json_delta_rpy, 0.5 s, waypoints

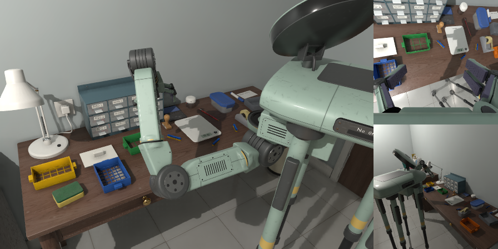R 626 89 301, 23 -48 -85, -60 -75 26, 120. Base. Camera 32 767 770, 47 -71 -53, -82 -57 3

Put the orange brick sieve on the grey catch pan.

{"arm": {"position": {"x": -0.3, "y": 0.7, "z": 0.1}, "rotation": {"roll": -0.1, "pitch": 0.0, "yaw": 0.0}}, "base": {"forward": 7.5, "left": -61.9, "turn_left": 0.1}}
